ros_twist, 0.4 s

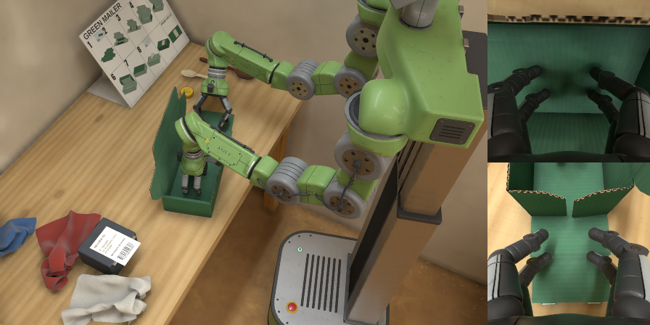R 521 -206 866, -1 60 -80, 100 2 0, 52, tips 18 -34 146, 18 34 146, -18 34 146, -18 -34 146. L 520 27 838, 1 -1 -100, -2 100 -1, 61, tips 19 34 147, 18 -43 147, -18 -35 147, -18 36 147. Base. Camera 232 901 2113, 10 -61 -79, -98 -19 2

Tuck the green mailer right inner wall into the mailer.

right_twist: {linear: {x: 0.000, y: 0.000, z: 0.000}, angular: {x: 0.00, y: 0.00, z: 0.00}}
right_gripper: {position: 0.052}
right_thumb: {thumb_x: 0.000, thumb_y: 0.000, thumb_z: 0.000}
right_index: {index_x: 0.000, index_y: 0.000, index_z: 0.000}
right_middle: {middle_x: 0.000, middle_y: 0.000, middle_z: 0.000}
right_ring: {ring_x: 0.000, ring_y: 0.000, ring_z: 0.000}
left_twist: {linear: {x: 0.000, y: -0.002, z: -0.001}, angular: {x: 0.00, y: 0.00, z: 0.00}}
left_gripper: {position: 0.052}
left_thumb: {thumb_x: 0.000, thumb_y: 0.000, thumb_z: 0.000}
left_index: {index_x: 0.000, index_y: 0.015, index_z: -0.001}
left_middle: {middle_x: 0.000, middle_y: 0.000, middle_z: 0.000}
left_ring: {ring_x: 0.000, ring_y: -0.001, ring_z: 0.000}
cmd_vel: {linear: {x: 0.000, y: 0.000}, angular: {z: 0.000}}
